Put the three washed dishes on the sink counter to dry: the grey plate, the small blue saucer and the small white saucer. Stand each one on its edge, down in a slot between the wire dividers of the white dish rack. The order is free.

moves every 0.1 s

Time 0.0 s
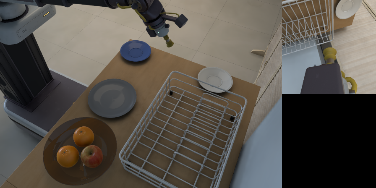C552 R521630399548588500534482592040e478594413

hold
R503504501500499500500
R509509504499497501500
R516517507495490502500
R523524510489481502500
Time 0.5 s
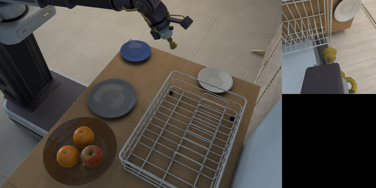C552 R525633401547589500529485595040e482596414

R527529513484472501500
R528530513480466501500
R528531513477462502500
R528530513476462502500
R528531513477461502500
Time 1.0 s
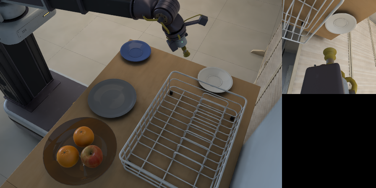C552 R539648407545589495472519594040e495609421

R527531512477462502500
R527531512477462503500
R528531513476461503500
R528530512477462504500
R527531512477462504500
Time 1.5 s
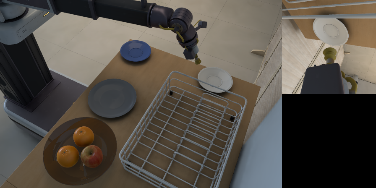C552 R554665414545589489419546537040e508623429

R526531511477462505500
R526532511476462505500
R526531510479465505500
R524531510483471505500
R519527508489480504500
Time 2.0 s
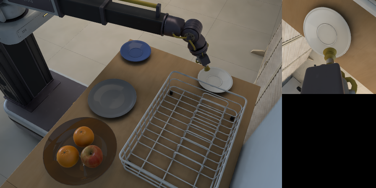C552 R566680419545588485412541475040e520637435

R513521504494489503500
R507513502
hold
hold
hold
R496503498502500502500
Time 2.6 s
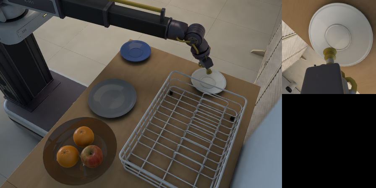C552 R569686420545588484414537464040e524642436

R493507495503500504500
R489510493505500507500
R488511493506500508500
R489510493506500508500
R492508494504500506500
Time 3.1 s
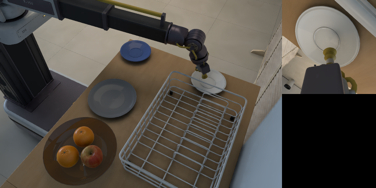C552 R564690417535593492411530467040e524644430

R496504497
hold
hold
hold
R501503500502499502460
R502506499504499505500
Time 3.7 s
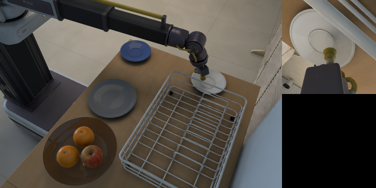C552 R563692416532595494410528467040e525645429

R503509498505499507500
R503510498506498509500
R503509499506498509500
R503508499506498508500
R502509499505499506500
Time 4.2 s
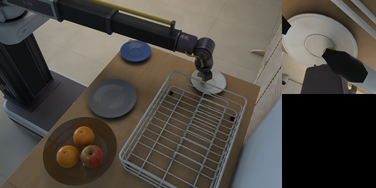C552 R565696416519598504408519467000e533647424

R502510499504499505500
R502511500502500503500
R502511501
hold
R500503500
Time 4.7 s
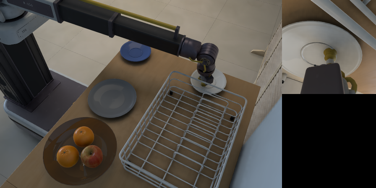C552 R566701416514599508407516467000e536651422

hold
hold
R500494500
R500484500499500498500
R499470499497499497500
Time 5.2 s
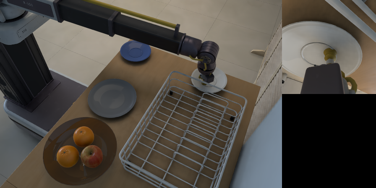C552 R566697416515599507407516467000e536649422

R498461498494497497500
R499458496491495498500
R499462495489495500500
R499471496490495501500
R499481497492496501500
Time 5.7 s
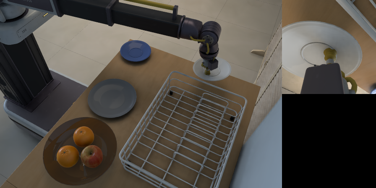C552 R565680414516598493410511457000e534633426

R499489498
hold
hold
hold
hold
R499492497499500499500
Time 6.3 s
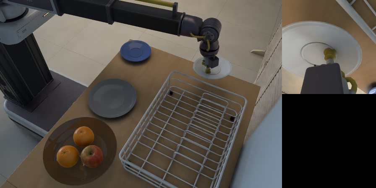C552 R565678413516598491411510456000e534631427

R497483491497500499500
R493475480493499500500
R489472470489498502500
R488473465485497505500
R488477464483496507500
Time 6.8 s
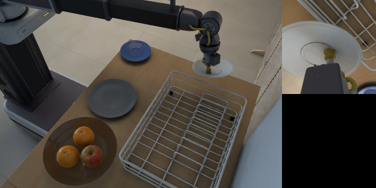C552 R561666401513596474412499452000e532622424

R488480464482496509500
R487481463482496510500
R487482464483497511500
R488484464484497511500
R488485463484497512500
